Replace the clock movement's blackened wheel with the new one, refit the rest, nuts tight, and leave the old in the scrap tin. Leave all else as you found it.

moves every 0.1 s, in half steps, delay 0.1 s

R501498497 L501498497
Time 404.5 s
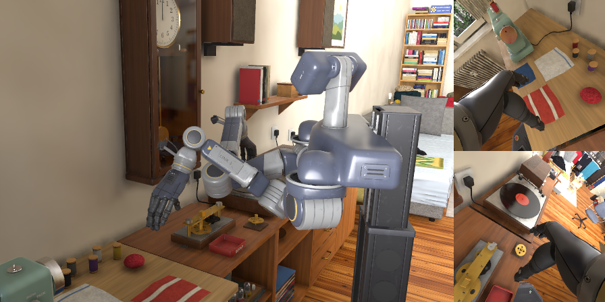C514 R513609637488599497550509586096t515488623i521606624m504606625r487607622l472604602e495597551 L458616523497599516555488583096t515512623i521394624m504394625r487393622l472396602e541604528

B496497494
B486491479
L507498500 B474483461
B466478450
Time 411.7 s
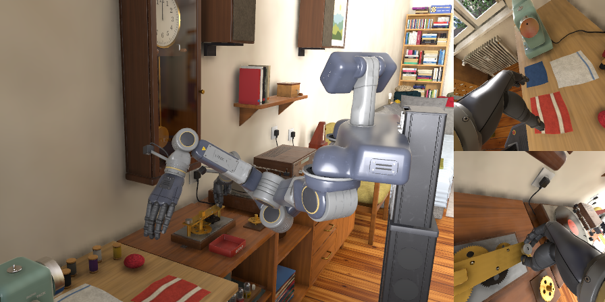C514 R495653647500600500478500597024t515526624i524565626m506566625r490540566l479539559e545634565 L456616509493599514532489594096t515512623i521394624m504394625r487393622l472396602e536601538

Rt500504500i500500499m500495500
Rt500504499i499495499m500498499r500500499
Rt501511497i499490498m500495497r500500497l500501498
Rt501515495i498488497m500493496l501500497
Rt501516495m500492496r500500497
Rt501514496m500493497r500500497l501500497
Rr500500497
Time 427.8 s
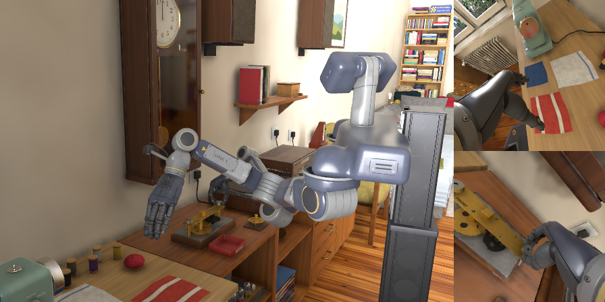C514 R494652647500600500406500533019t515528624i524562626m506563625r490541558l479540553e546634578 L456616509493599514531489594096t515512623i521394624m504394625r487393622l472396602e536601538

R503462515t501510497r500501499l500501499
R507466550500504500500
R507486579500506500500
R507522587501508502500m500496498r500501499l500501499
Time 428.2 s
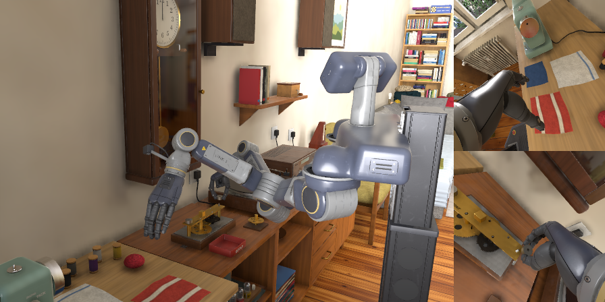C514 R495647653500600499406500535019t515528624i523561626m506562625r490541557l478541552e544631583 L456616509493599514532489594096t515512623i521394624m504394625r487393622l472396602e536601538

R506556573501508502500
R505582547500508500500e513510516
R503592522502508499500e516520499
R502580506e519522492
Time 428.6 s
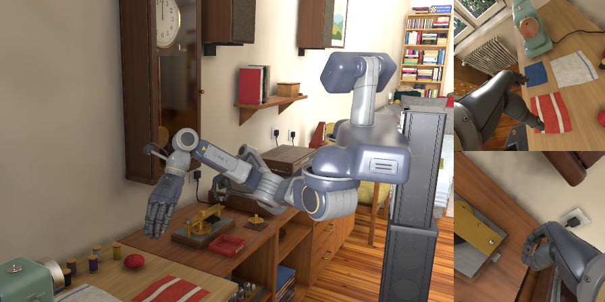C514 R496658669500600499408501540019t515528624i523561626m506562625r490542556l478542551e545629592 L456616510493599514532489594096t515512623i521394624m504394625r487393622l472396602e536601538

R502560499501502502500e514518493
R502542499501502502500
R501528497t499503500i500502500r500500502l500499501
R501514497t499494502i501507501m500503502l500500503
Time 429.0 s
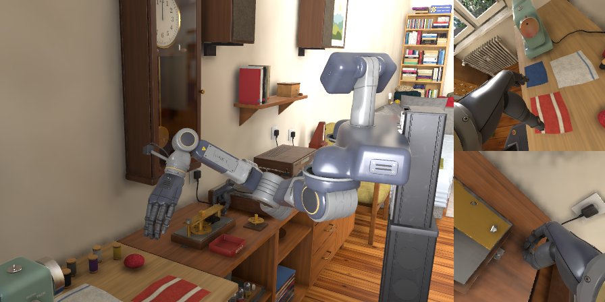C514 R497673670500600499409501543005t516537622i522555624m506559623r490542556l478542551e548633591 L456616509493599514531489594096t515512623i521394624m504394625r487393622l472396602e536601538

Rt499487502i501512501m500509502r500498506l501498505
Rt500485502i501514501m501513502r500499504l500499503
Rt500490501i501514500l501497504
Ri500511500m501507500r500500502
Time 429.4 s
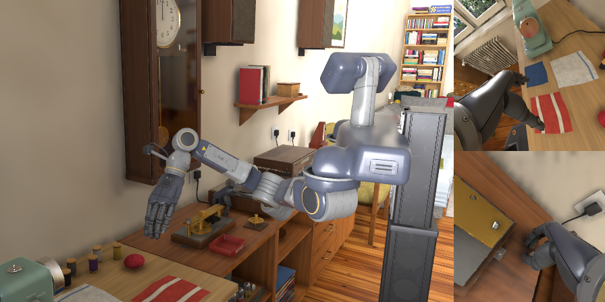C514 R496675670500600500410500543024t515527624i523565625m506566625r490541561l478540555e548633591 L456616510493599514532489594096t515512623i521394624m504394625r487393622l472396602e536601538

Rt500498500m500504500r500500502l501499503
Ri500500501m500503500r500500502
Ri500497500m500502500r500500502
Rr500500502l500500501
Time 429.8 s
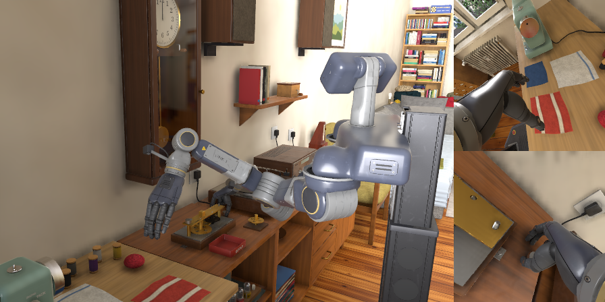C514 R496675670500600500410500543037t515522624i523576625m506573625r490541563l479539558e548633591 L456616510493599514532489594096t515512623i521394624m504394625r487393622l472396602e536601538

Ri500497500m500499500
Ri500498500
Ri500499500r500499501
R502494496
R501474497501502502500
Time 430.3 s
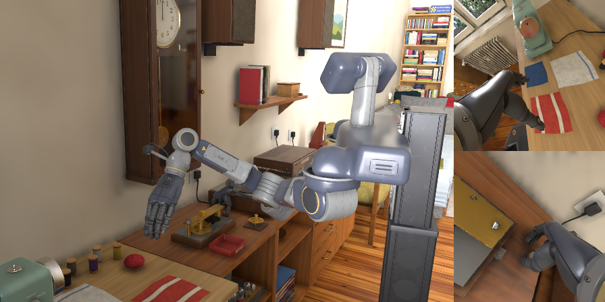C514 R496675670500600500410500543036t515521624i524572625m506573625r490541565l479539559e548633591 L456616510493599514532489594096t515512623i521394624m504394625r487393622l472396602e536601538

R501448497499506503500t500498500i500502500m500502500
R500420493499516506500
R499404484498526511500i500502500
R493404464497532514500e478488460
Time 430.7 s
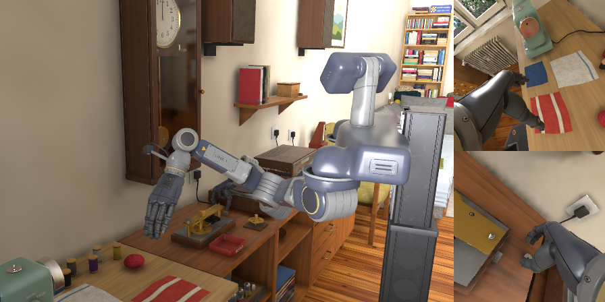C514 R496664670497600499413498548038t515520624i524573625m506574625r490540566l479539559e546632590 L456616510493599514532489594096t515512623i521394624m504394625r487393622l472396602e536601538

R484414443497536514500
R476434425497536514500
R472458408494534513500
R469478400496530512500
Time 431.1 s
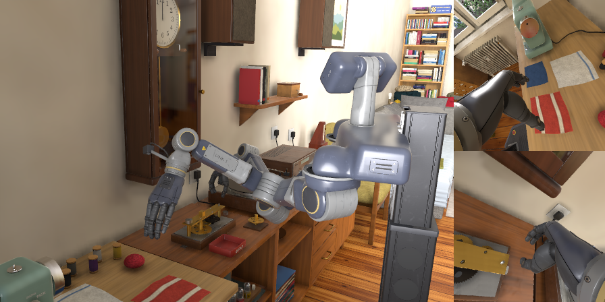C514 R491645656485599500431490572039t515520624i524574625m506575625r490540566l479539559e544633573 L456616509493599514531489594096t515512623i521394624m504394625r487393622l472396602e536601538

R467490400498528511500e523520415
R466496398498528511500e526516420
R467500397496528512500e532514428
R467500397495526511500
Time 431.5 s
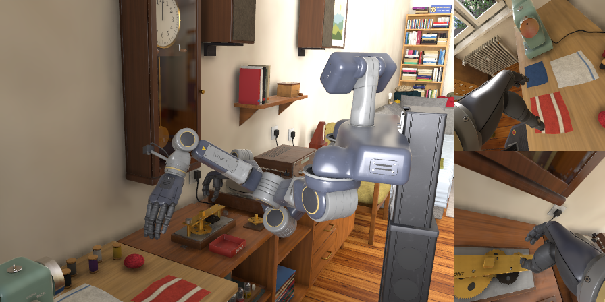C514 R484643636477597502448486584040t515520624i524574625m506575625r490540566l479539559e548636559 L456616509493599514531489594096t515512623i521394624m504394625r487393622l472396602e536601538

R467498397497526509500
R467500397498528511500
R468500401498526511500
R474500418497522509500
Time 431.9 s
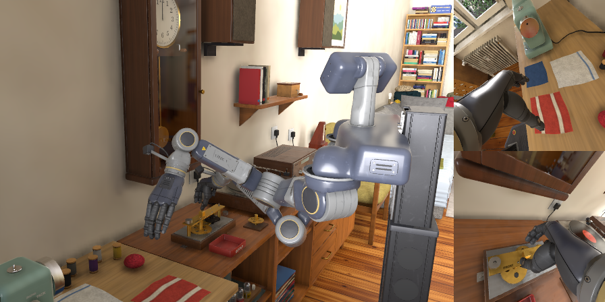C514 R476643614469595506467484593040t515520624i524574625m506575625r490540566l479539559e555638546 L456616509493599514531489594096t515512623i521394624m504394625r487393622l472396602e536601538

R482498440497516507500
R491498468498508504500
hold
hold
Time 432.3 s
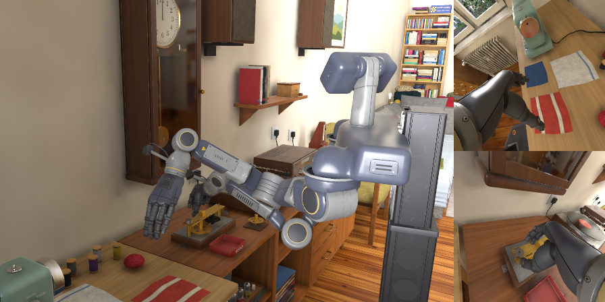C514 R471643600465593509480484597040t515520624i524574625m506575625r490540566l479539559e557637540 L456616509493599514532489594096t515512623i521394624m504394625r487393622l472396602e536601538

hold
hold
R496506501497500488500
R487514502495500474500e457476519
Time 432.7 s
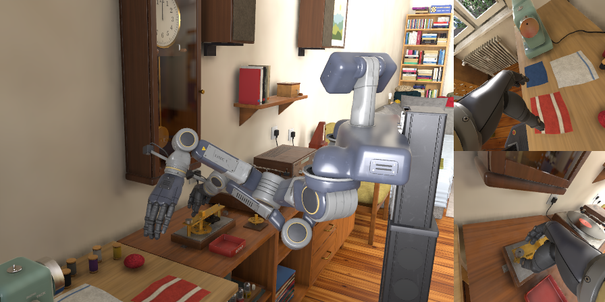C514 R471643601465593508480484597040t515520624i524574625m506575625r490540566l479539559e557637540 L456616509493599514532489594096t515512623i521394624m504394625r487393622l472396602e536601538

R481522503492500462500e443470538
R482526505489500459500e437460539
R487524506492498467500e453466531
R492520503496498479500e473480525
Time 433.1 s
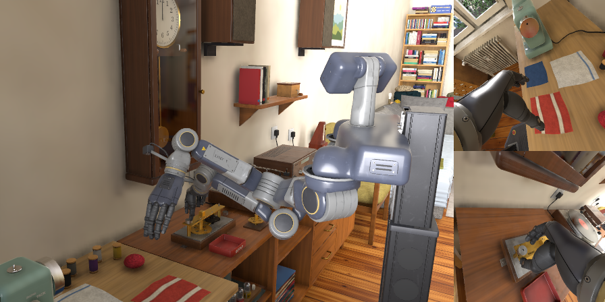C514 R468648601490600502477496597040t515520624i524574625m506575625r490540566l479539559e546630546 L456616509493599514531489594096t515512623i521394624m504394625r487393622l472396602e536601538

R497520499e491496518
R502520499499500498500t500504500i500496500m500496500e502508513
R503512501t500505500i500495500m500495500
R502504499t500505500i500495500
